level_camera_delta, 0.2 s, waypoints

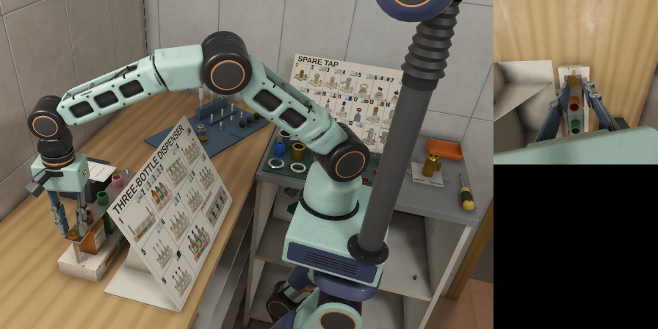R -348 724 760, 0 100 0, -100 0 3, 30. Base. Camera 1722, 4 57 82, 100 -7 0

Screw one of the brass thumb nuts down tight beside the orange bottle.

R497500481500500501499 B500500500
